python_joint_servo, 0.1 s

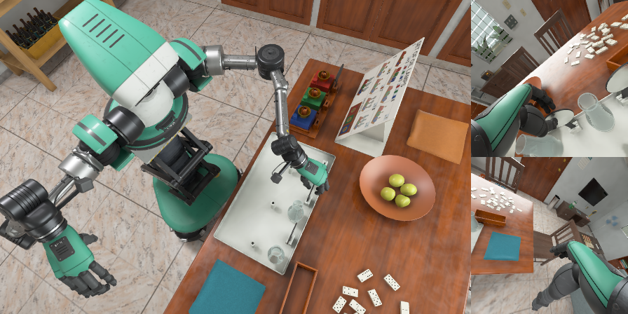R joints 109 83 -43 110 -98 114 -142, 397 -417 435, -1 0 -100, 94 -34 -1, 96, tips 15 -12 123, 21 106 124, 4 106 125, -13 107 122, -28 104 102. L joints 103 37 -94 90 50 -69 71, 665 134 148, 11 2 -99, -98 -15 -11, 15, tips 15 -31 124, 23 -62 125, 7 -61 126, -10 -40 66, -22 -39 60. Torso joints 184. Base. Camera 755 -260 1092, -36 31 -88, 78 62 -10
right.servo_j([1.904, 1.443, -0.756, 1.925, -1.713, 1.997, -2.472])
right.gripper.move(0.096)
right.move_thumb(0.015, -0.012, 0.123)
right.move_index(0.021, 0.106, 0.124)
right.move_middle(0.004, 0.106, 0.125)
right.move_ring(-0.013, 0.107, 0.122)
right.move_little(-0.028, 0.104, 0.102)
left.servo_j([1.800, 0.646, -1.648, 1.575, 0.880, -1.199, 1.243])
left.gripper.move(0.015)
left.move_thumb(0.015, -0.031, 0.124)
left.move_index(0.023, -0.062, 0.125)
left.move_middle(0.007, -0.061, 0.126)
left.move_ring(-0.010, -0.040, 0.066)
left.move_little(-0.022, -0.039, 0.060)
torso.move(0.184)
base.move(0.000, 0.000, 0.000)

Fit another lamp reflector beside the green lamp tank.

left.servo_j([1.784, 0.647, -1.652, 1.577, 0.864, -1.189, 1.256])
left.gripper.move(0.007)
left.move_thumb(0.015, -0.035, 0.124)
left.move_index(0.023, -0.057, 0.125)
left.move_middle(0.007, -0.055, 0.126)
left.move_ring(-0.010, -0.040, 0.065)
left.move_little(-0.022, -0.040, 0.059)
